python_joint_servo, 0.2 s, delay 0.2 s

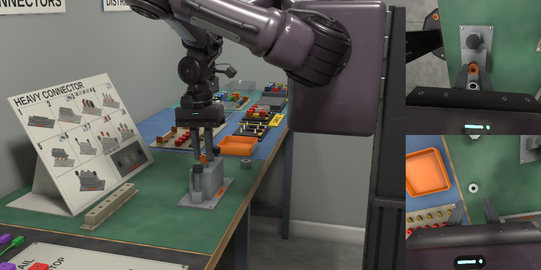R joints 131 52 -132 120 -71 16 -20, 416 -247 132, 0 0 -100, 14 99 0, 37. L joints 114 18 -111 120 -67 19 -84, 337 30 110, -9 1 -100, 99 -8 -9, 20. Torso joints 740. Base. Camera 11 1108 464, 28 -92 -26, -96 -29 0
right.servo_j([2.285, 0.904, -2.310, 2.102, -1.237, 0.285, -0.348])
right.gripper.move(0.037)
left.servo_j([1.992, 0.315, -1.932, 2.095, -1.172, 0.324, -1.468])
left.gripper.move(0.020)
torso.move(0.740)
base.move(0.000, 0.000, 0.000)

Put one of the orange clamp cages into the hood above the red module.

left.servo_j([2.002, 0.320, -1.924, 2.164, -1.164, 0.223, -1.406])
left.gripper.move(0.000)
